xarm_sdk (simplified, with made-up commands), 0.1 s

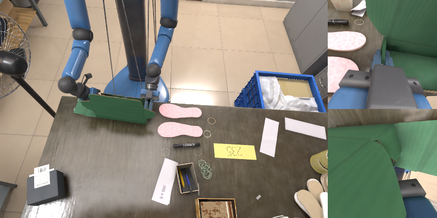R 456 -86 37, -17 51 -84, -4 -86 -51, 0. L 511 155 40, 88 -6 -47, -7 -100 -1, 12. Base. Camera 980 226 973, -47 1 -88, -6 100 5
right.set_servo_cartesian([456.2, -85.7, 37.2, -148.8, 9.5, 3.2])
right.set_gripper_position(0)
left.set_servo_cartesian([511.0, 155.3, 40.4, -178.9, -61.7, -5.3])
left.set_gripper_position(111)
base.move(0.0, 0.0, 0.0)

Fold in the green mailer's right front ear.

right.set_servo_cartesian([458.4, -100.1, 37.1, -149.3, 3.0, -0.8])
left.set_servo_cartesian([510.8, 156.0, 37.8, -177.6, -62.2, -6.4])
left.set_gripper_position(65)
